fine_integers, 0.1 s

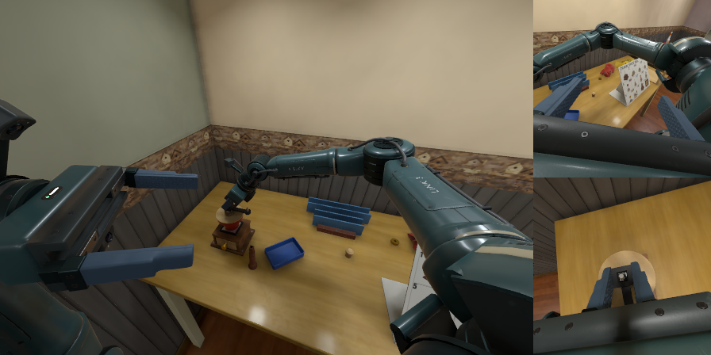R 609 -111 192, 40 45 -80, 74 -67 0, 26. L 290 -14 468, -14 -97 -22, -99 15 -2, 110. Base. Camera 111 -37 613, 77 -34 -54, -41 -91 0
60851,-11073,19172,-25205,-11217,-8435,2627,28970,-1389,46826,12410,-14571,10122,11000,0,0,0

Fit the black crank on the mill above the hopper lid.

60810,-11035,18413,-25214,-11220,-8423,1477,28955,-1383,46827,12409,-14575,10125,11000,1,11,0
